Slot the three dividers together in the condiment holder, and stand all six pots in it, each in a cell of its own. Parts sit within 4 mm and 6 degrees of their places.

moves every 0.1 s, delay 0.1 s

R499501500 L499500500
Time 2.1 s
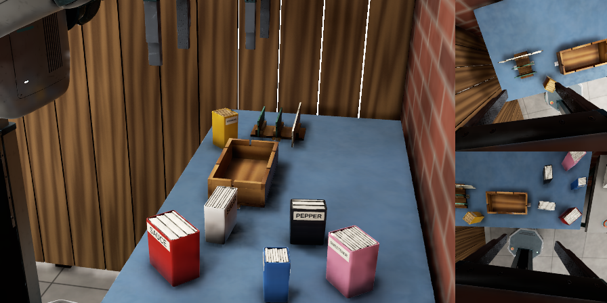C525 R473579532500600500471500404128e452527452 L520597636500600500471500404128e460508693

B500499495
B500496483
B499493467
B499490452
B499488440
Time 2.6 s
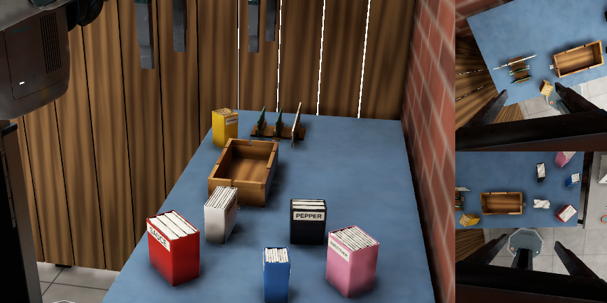C525 R469580521500600500462500407128e440527443 L524597620500600500462500407128e470508682

B498486433
R498500499 B498485431
B498486433
B498488440
B499490451
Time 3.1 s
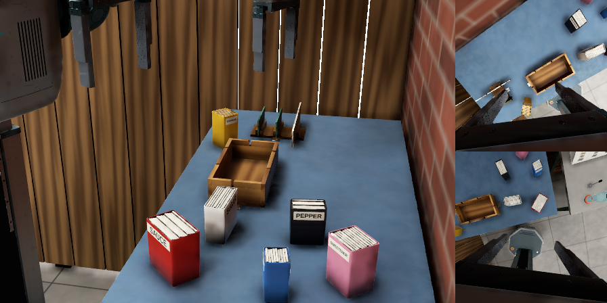C525 R450579491500600500441500419128e404527423 L528597574500600500441500419128e490508648

B500493466
R500501502 B500497483
hold
hold
hold
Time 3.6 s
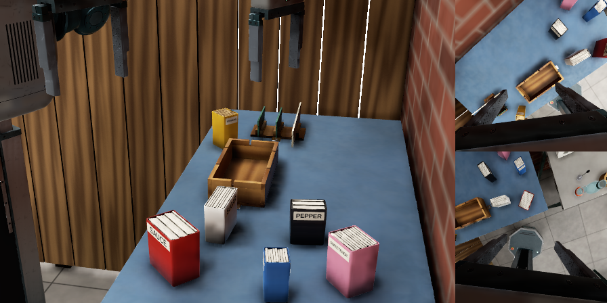C525 R445579485500600500436500423128e394527419 L527597563500600500436500423128e495508638

L498500499
hold
hold
hold
L503500515500494500460
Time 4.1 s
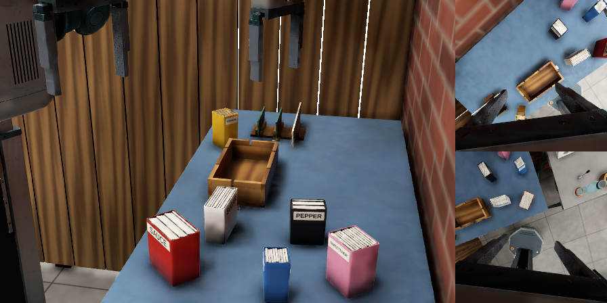C525 R445579485500600500436500423128e394527419 L527597563500600500436500423128e495508638

L507500531500486500460
L513500552500475500460
L517500568500465500460
L521501578500457500460
L522501581500452500470
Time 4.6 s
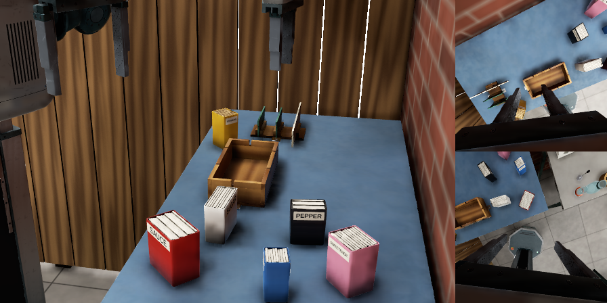C525 R445579485500600500436500423128e394527419 L533597583500600499467499406047e488515655

L522503581501450500500
L521507580501448500500e473514536
L520515578502448500500
L519524575502447500500
L517538568502447500500
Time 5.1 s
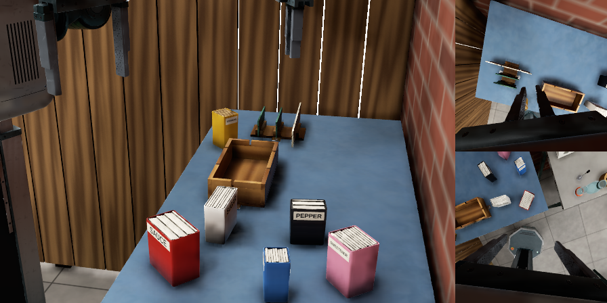C525 R445579485500600500436500423128e394527419 L542601615499600499538499408026e478523671

L515551561502447500500
L512564550502448500500
L509572539501450499500
L506574526501456499500
L503570517501463499500
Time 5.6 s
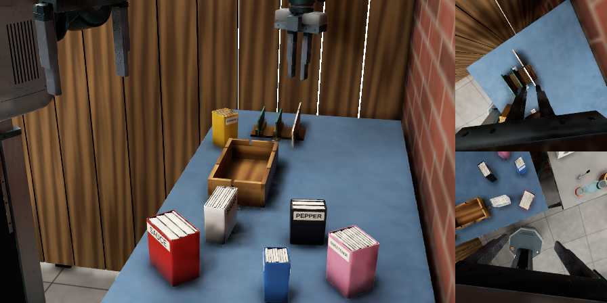C525 R445579485500600500436500423128e394527419 L547626635499600499590500456026e478529674

L501557509501473499500
L499544504501482499500e512517497
L499526502500490499500e508509497
hold
hold
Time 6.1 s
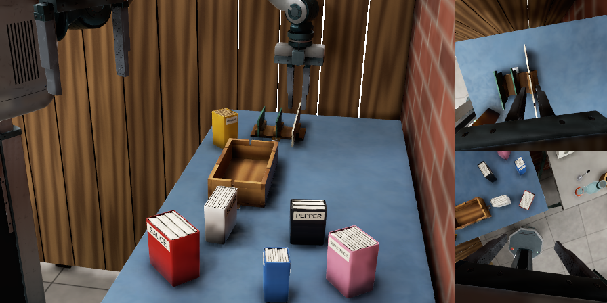C525 R445579485500600500436500423128e394527419 L548643637500600500598500482026e482535673

hold
L499500500500500500500
hold
hold
L499508500
L499516500
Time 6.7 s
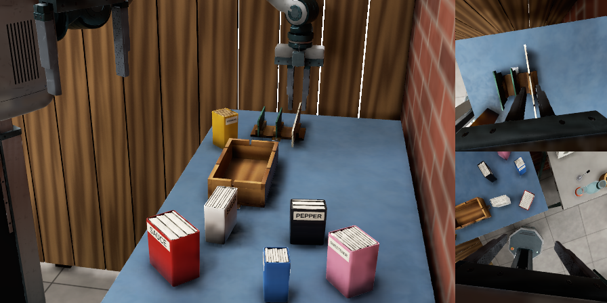C525 R445579485500600500436500423128e394527419 L548644637500600500598500482026e482536673

L499525501
L499528501
L499525501
L499519500
L498512500
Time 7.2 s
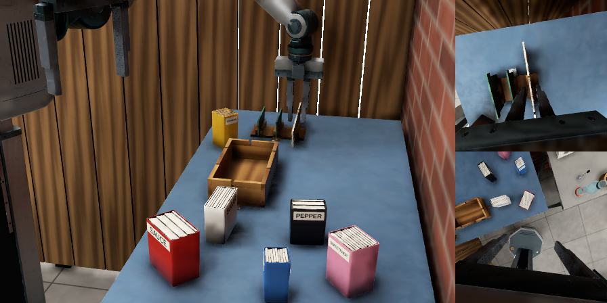C525 R445579485500600500436500423128e394527419 L548654638500600500598500482026e485542673

hold
hold
L499500499
hold
hold
L499500500500500500474
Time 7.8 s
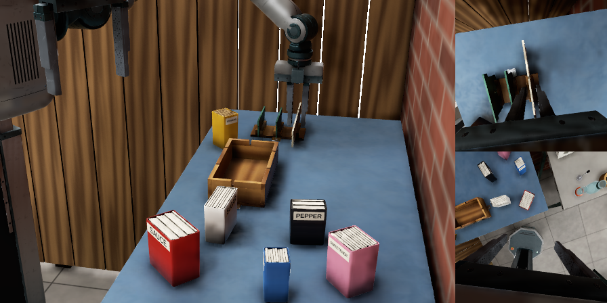C525 R445579485500600500436500423128e394527419 L548655638500600500598500482026e485543673

hold
hold
hold
L498492500
L498479499
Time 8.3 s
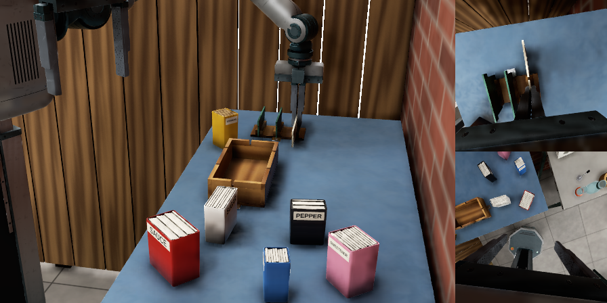C525 R445579485500600500436500423128e394527419 L548655638500600500598500482003e485543673

L496462495500505500500
L493448488500515500500
L488444479500527500500
L483449471500538500500
L479460464500545501500
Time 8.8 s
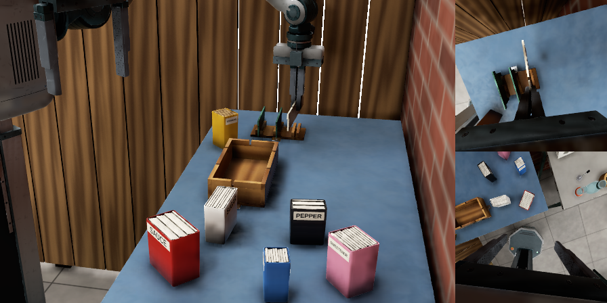C525 R445579485500600500436500423128e394527419 L546638633500600500593500464003e480532673

L477470460499549501500
L477478459499550501500
L476484458499550501500e506508498
L476489458500550501500e509511497
L476493458500550501500
